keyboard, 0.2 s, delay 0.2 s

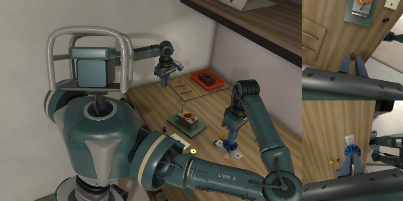R 292 660 625, 0 100 0, -75 0 -66, 7. L 76 762 1098, 0 100 0, -75 0 -66, 15. Base. Camera 930, 0 62 78, 100 -1 0

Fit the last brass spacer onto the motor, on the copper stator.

R> x7 L> d30 r1 s34 x6
